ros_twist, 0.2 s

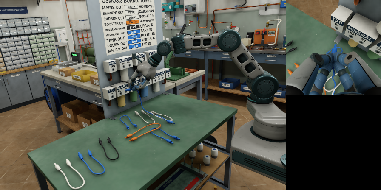R 673 211 207, 55 38 -74, -3 -88 -47, 0, tips 0 -7 160, 11 0 161, 0 12 157, -12 0 159. Base. Camera -134 903 538, 69 -64 -34, -70 -71 -8

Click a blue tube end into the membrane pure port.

twist: {linear: {x: 0.000, y: 0.000, z: 0.000}, angular: {x: 0.00, y: 0.00, z: 0.00}}
gripper: {position: 0.000}
thumb: {thumb_x: 0.000, thumb_y: 0.000, thumb_z: 0.000}
index: {index_x: 0.000, index_y: 0.000, index_z: 0.000}
middle: {middle_x: 0.000, middle_y: 0.000, middle_z: 0.000}
ring: {ring_x: 0.000, ring_y: 0.000, ring_z: 0.000}
cmd_vel: {linear: {x: 0.000, y: 0.000}, angular: {z: 0.00}}
